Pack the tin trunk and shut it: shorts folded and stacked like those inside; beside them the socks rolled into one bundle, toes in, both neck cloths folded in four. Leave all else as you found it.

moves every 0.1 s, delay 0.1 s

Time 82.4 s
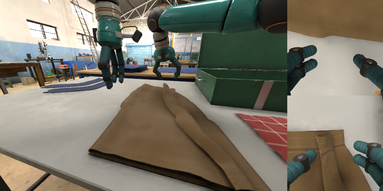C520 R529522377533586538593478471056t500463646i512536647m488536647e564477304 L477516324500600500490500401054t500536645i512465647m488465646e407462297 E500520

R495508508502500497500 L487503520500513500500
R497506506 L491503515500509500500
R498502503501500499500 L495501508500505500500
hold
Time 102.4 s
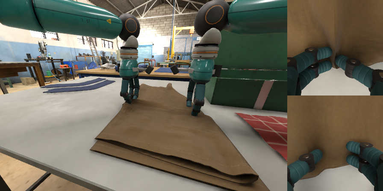C520 R539538321500600501531499595036t500472645i512525646m488525646e606479288 L488538337500600501469501405010t500512642i512485644m488486644e421474302 E500520

hold
Rt500500501 Li500495501m500495501
Rt500501500 Lt500503501m500496501
Rt500498500i500503500m500503500 Lt500505501i500494501m500494501
Lt500506501m500494501
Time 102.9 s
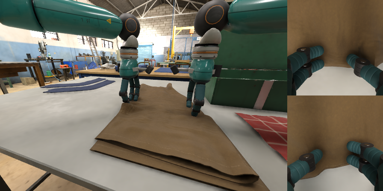C520 R539538321500600501531499595036t500473646i512525646m488525646e606479288 L488538337500600501469501405034t500526645i512475646m488476646e421474302 E500520

Rt500497500 Li500495500m500494500
Lt500504500i500496500m500495500
Rt500495500i500503500m500503500 Lt500505500i500494500m500493500
Rm500503500 Lt500505500
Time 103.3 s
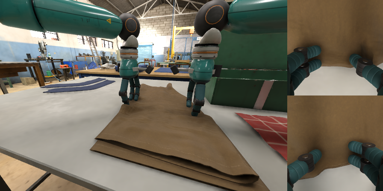C520 R539538321500600501531499595040t500471645i512528646m488527646e606479288 L488538337500600501469501405043t500531646i512471646m488471647e421474302 E500520

Rt500495500
Rt500497500
Lt500496499i500502500m500502500
Rt500499500 Lt500489498i500507499m500507499
